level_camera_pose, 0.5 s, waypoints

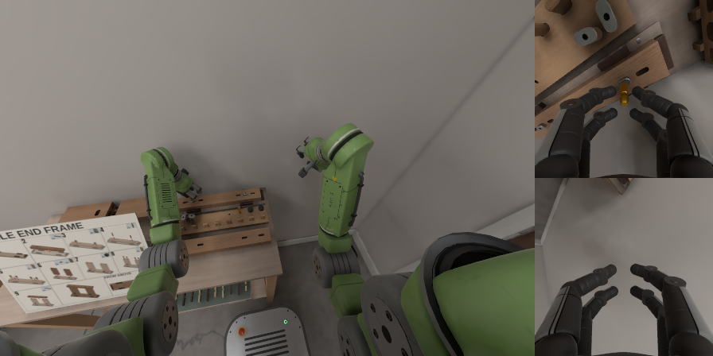R 146 410 461, -6 71 70, -72 -52 46, 18, tips 18 -17 146, 18 17 146, -18 17 147, -18 -17 147. L -333 642 470, 8 98 20, -92 -1 40, 21, tips 19 19 147, 18 -18 146, -18 -17 146, -18 17 146. Base. Camera 1586, 0 75 66, 100 0 0
R536603365494571570428448546018t500500500i500500500m500500500r500500500 L417661367508598520408499540021t500500500i500500500m500500500r500500500 B500500500

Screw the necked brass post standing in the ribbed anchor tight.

Rt500501501i500500501 L413661367487598516424500435020m500498501
